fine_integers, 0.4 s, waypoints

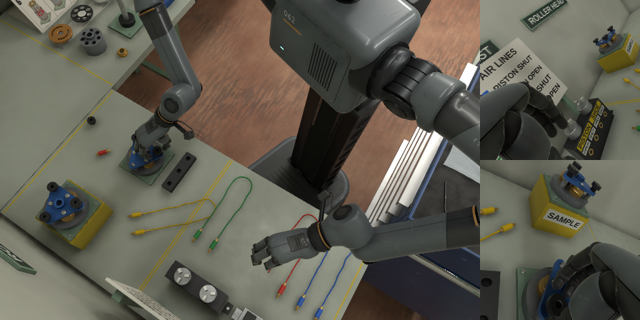R 491 -200 947, 0 0 -100, 96 -29 0, 35, tips 17 21 124, 26 73 124, 6 72 125, -13 40 66. L 448 262 1070, 37 -9 -93, -84 39 -37, 36, tips 17 -21 124, 26 -73 125, 6 -73 125, -13 -40 67. Camera 598 357 2023, -24 -32 -92, -78 62 -1
49114,-20004,94673,25172,18703,6,3525,1662,2072,12366,2588,7262,12423,560,7231,12474,-1310,4011,6632,44821,26161,107035,-15440,23927,-4055,3571,1694,-2099,12378,2592,-7327,12505,560,-7313,12491,-1309,-4003,6655

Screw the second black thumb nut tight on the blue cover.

49069,-20040,94739,15087,27587,65,3530,1662,2027,12369,2635,7304,12421,560,7186,12470,-1324,3996,6593,44837,26166,107032,-15443,23925,-4051,3517,1706,-2109,12380,2576,-7280,12456,560,-7270,12445,-1324,-4002,6665
